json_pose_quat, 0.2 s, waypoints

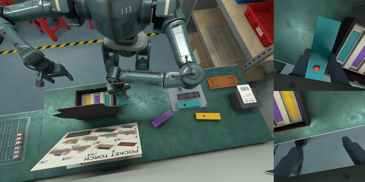R 329 -292 174, 0 0 -100, 26 -97 0, 93. L 350 34 124, 1 0 -100, 41 -91 0, 37. Base. Camera 589 161 819, -35 -5 -94, -12 99 -1
{"right": {"position": [0.329, -0.292, 0.174], "rotation": [0.001, 0.991, 0.130, 0.002], "gripper": 0.093}, "left": {"position": [0.350, 0.034, 0.124], "rotation": [0.001, 0.978, 0.209, 0.005], "gripper": 0.037}, "base": [0.000, 0.000, 0.000]}

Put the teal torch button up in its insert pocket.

{"left": {"position": [0.343, -0.003, 0.126], "rotation": [0.006, 0.988, 0.153, 0.003], "gripper": 0.028}}
